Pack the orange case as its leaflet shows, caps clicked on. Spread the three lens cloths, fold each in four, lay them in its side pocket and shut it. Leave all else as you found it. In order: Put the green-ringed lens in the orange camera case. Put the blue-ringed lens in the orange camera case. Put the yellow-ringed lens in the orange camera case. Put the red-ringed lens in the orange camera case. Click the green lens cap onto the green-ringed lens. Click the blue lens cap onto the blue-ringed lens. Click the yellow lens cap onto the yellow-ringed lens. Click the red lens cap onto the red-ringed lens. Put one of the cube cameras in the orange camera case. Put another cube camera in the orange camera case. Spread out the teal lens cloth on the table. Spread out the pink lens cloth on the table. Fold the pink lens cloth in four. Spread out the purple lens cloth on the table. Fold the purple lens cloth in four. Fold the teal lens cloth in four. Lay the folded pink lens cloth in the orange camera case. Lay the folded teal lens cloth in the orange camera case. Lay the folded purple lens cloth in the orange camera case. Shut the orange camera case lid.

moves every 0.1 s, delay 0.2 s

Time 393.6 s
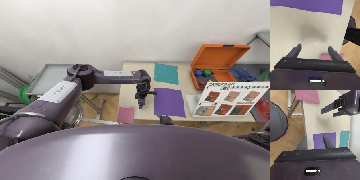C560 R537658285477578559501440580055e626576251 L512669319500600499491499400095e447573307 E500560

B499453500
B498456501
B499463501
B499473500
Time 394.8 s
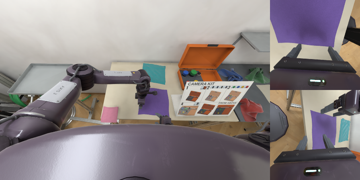C560 R536658285476577559501440580055e623576251 L511669319500600499491499400095e444573307 E500560

hold
hold
hold
L500501499
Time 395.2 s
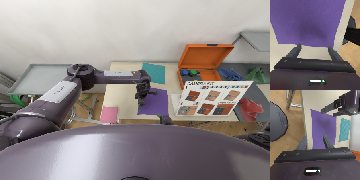C560 R536658285476577559501440580055e622576252 L510669319500600499491499400095e443573307 E500560

L500504499
L499508500
L498511501501500500500
L498513500
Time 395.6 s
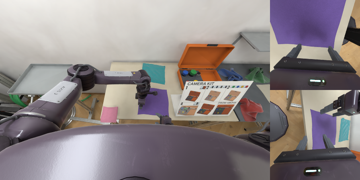C560 R536658285476577559501440580055e622576252 L510670319500600499491499400095e443574307 E500560

L498513500
L499509500
L499505500
L499502499501500500500
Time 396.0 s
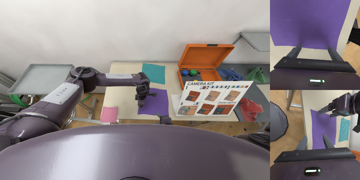C560 R536658285476578559501440580055e622576251 L510676319500600499491499400095e445576306 E500560

L499500499
hold
hold
L499500499
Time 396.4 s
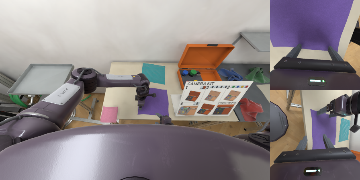C560 R536658285476577559501440580055e622576252 L510677319499600500491500400095e445577306 E500560

L499501499
L499502499
L500502499
L500502499
L499502499
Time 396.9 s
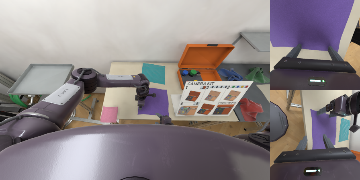C560 R536658285476577559501440580055e622576252 L510678319500600500491500400095e445577306 E500560

L498502499
L499502499
L498502499
L496502498
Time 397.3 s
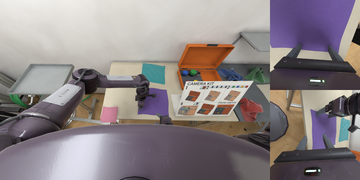C560 R536658285476577559501440580055e622576252 L510679319500600500491500400095e445578305 E500560

L494502497
L490501496
L486502494
L483502492500499500500
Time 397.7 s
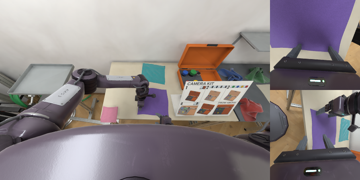C560 R536658285476577559501440580055e622576252 L509679319500600500491500400095e443578306 E500560

L481502491
L479502490500499500500
L478502490500498500500
L478503490
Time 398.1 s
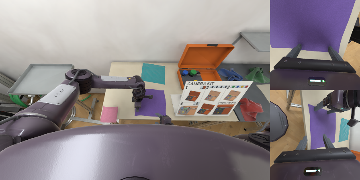C560 R536658285476577559501440580055e622576252 L502679316500600500492500400095e435578305 E500560

L478503490500499500500
L477503489
L477503489500499501500
L477503489500498501500
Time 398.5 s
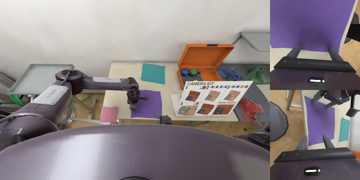C560 R536658285476577559501440580055e622576252 L494679312501600500494500400095e426578304 E500560

L477503489
L477503489500499500500
L478503490500499500500
L479503490500499500500
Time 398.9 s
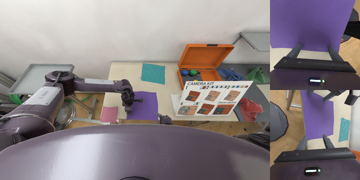C560 R536658285476577559501440580055e622576252 L485679308500600500496500400095e417577301 E500560

L482503491500499500500
L485503492
L488503494500499501500
L492503496
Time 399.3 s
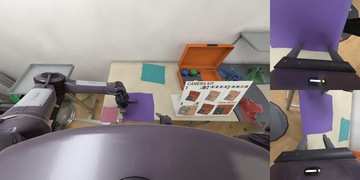C560 R536658285476577559501440580055e622575252 L478679305501600500497500400095e411576299 E500560

L495503497
L496503497
hold
hold
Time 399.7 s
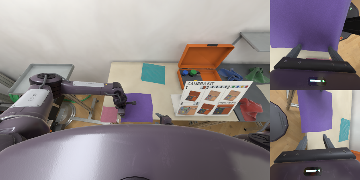C560 R536658285476577559501440580055e622575252 L476679304500600500498500400095e409576298 E500560

R499500499501500500500 L498499498500500500490
R498501498 L498495498500500500490
R498502497502500500500 L499488498501500499490
R498503496504500500500 L499484497503500499465
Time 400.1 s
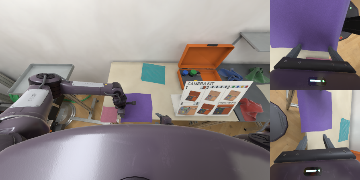C560 R536658285476577559501439579055e622576252 L475678304500600500498500400090e409575298 E500560

R497505495506500500500 L499487494507501498500
R497506495507500500500 L499492491512502496500
R497506495507500500500e493516493 L498495489514502494500
R496506494506500500500e493515491 L498496489514502494500
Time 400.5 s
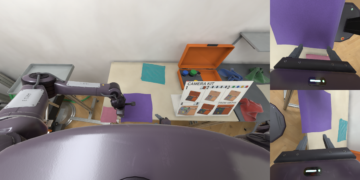C560 R535660283476572565501433574055e619582251 L475673302504599511497511401085e403574295 E500560

R496506494506500500500e492514492 L498496489514502494500
R497506495507500500500e492514492 L499496489513502494500
R497506495506499500500e493512492 L499495490512502495500
R497505496505500500500e494510493 L500495491512502495500e493489499
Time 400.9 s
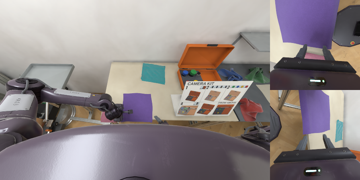C560 R534663281476565572501426567055e616589247 L475671297513594531496531405055e394573289 E500560

R498504496505500500500e494509493 L501496492511501495500
R498504496505500500500e495508494 L500496494510501495500e510491513
R499504496504500500500e495507494 L501496494509501495500e505506502
R498503496504500500500e495506494 L501496493509501496500e497522486
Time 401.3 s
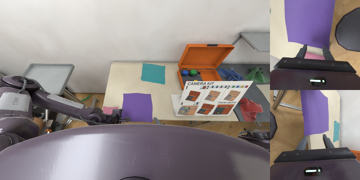C560 R533665280475559577501421561055e613593244 L474670294520587545496547412055e394568291 E500560

R498504496505500500500e494507493 L498496492510501496500e495533476
R498504495505500500500e494508492 L497496492512501496500e499534477
R497505495505500500500e493509491 L497498490514501496500e508537480
R497506495506500500500e492509490 L499500488515500497500e513540477
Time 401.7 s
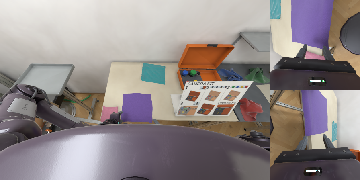C560 R532667278475554580501417556055e611596241 L474668291526579556497559419055e393580283 E500560

R498507495507499500500e491509490 L500502486516500498500e507541463
R498507496506499500500e492509490 L500503484516500499500e498537445
R498508497506500500500e491509491 L498505483516499500500e493529436
R498509499506500500500e490508491 L497505482516499500500e496521436
